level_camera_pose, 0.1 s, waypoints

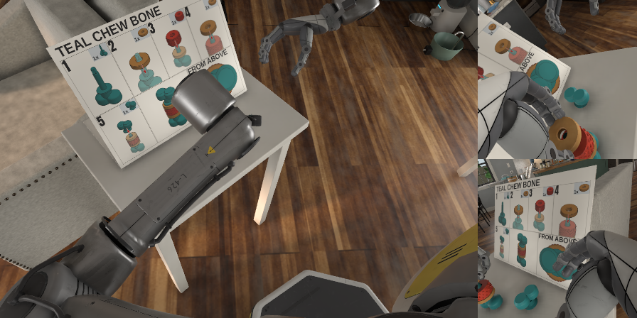R 133 544 643, -37 67 -64, -87 0 50, 71, tips 11 7 134, 25 94 135, 6 95 135, -11 95 131. L -15 574 450, 0 100 -1, -5 -1 -100, 42, tips 14 -21 134, 26 -79 136, 7 -78 135, -11 -46 60. Base. Camera 691, 5 84 54, 100 -6 0
R533636411463567436413500550071t500500500i500500500m500500500r500500500 L496643363500600499495499400042t500500500i500500500m500500500r500500500 B500500500

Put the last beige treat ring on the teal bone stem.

Ri500501500m500501500 L496647363500600499495499400028t498484497i499509498m500507498r500501501 B500501500
